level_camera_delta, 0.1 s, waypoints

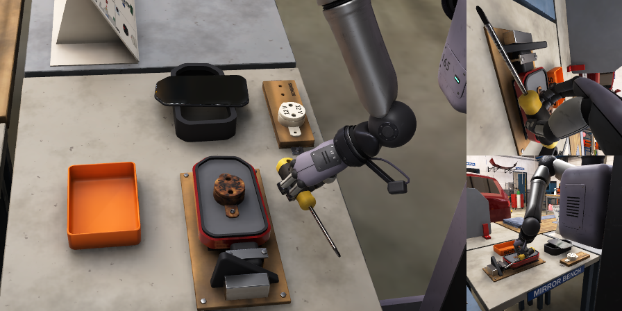R 159 857 881, -18 90 40, -92 0 -40, 23, tips 13 21 104, 20 56 105, 6 57 105, -8 36 47. Base. Camera 969, 4 67 74, 100 -6 0

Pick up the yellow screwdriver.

R533556480500510499486t503526490i498487496m498486494r500499501 B500500500
